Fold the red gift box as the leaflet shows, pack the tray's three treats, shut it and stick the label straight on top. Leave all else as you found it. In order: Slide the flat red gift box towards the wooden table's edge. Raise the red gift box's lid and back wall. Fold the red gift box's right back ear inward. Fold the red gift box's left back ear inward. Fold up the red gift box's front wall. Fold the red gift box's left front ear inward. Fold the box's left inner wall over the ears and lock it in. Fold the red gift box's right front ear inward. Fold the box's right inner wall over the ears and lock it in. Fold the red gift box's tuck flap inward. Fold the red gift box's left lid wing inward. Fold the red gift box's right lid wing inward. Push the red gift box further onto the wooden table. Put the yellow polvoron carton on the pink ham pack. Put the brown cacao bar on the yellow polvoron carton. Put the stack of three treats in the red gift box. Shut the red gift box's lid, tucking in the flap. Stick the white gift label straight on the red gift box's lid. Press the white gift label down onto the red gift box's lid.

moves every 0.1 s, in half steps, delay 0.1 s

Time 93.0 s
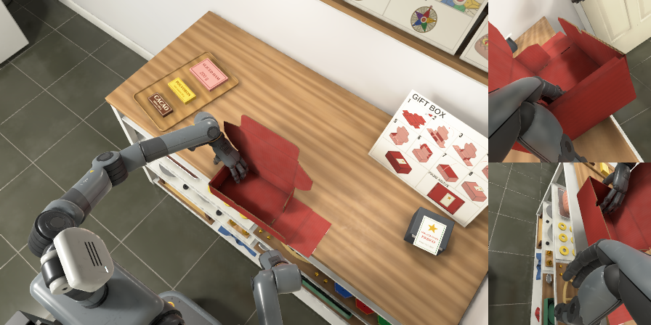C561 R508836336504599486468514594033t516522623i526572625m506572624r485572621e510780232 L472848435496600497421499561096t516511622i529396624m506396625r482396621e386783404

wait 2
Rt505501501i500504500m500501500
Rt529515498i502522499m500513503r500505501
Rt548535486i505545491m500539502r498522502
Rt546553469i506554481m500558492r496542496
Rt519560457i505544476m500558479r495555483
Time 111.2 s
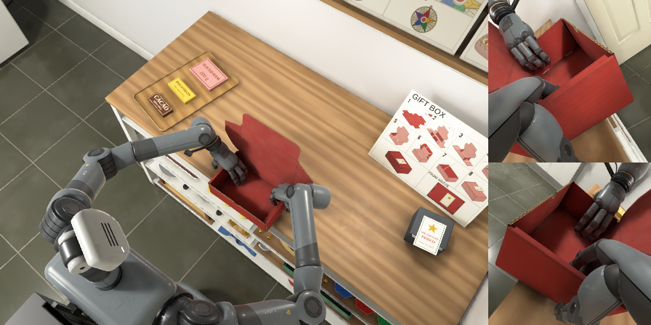C561 R521845398500600500423500564034t517523623i526574625m506574624r485573621e528784299 L472851433503600496419505558096t517511622i529396624m506395624r482396621e376790413

Rt500504500m500500501
Rt500504500m500500501r500500501 L497528500
Rt500503500m500499500 Lm500505502
Rt500503500m500499499
Rt500503500r500500499
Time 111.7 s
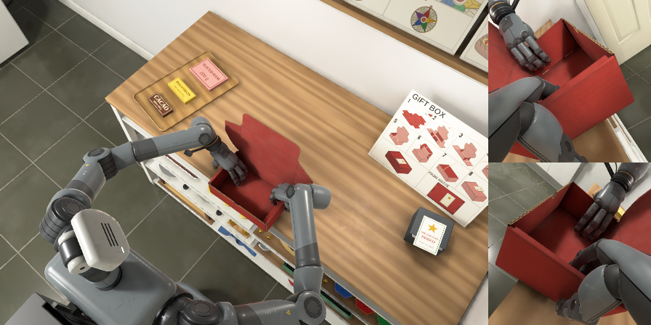C561 R521845398500600500423500564029t517529624i526575625m506575625r485575622e528784299 L472851433503600496419505558096t517511623i529396624m506395625r482396621e376790413

Rt500503500 Lm500505502
Rt500503500m500499500
Rt500503500m500499500
Rt500503500 Lm500505501
Rt500505498i500496499m500498499
Rt502517493i499489498m500494498r500498500
Rt503528487i499483496m500490497r500496500
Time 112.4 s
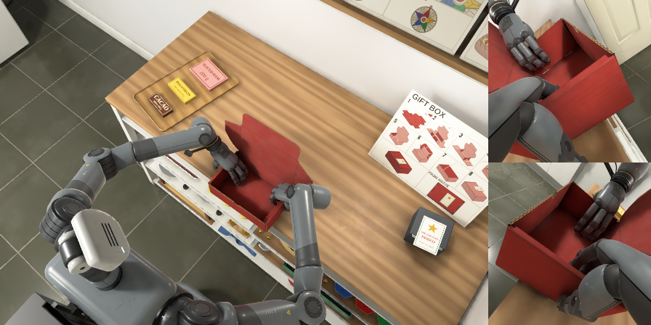C561 R522845398500600500423500564025t517533624i526574624m506575624r485575621e528784299 L472851433503600496419505558096t517511623i529396624m506395624r482396621e376790413

Rt504529487i499482496m500490498r500496500
Rt504528487r500495499 Lm500505503
Rm500491498
Rr500496499
Rt504529487i499485496m500492498
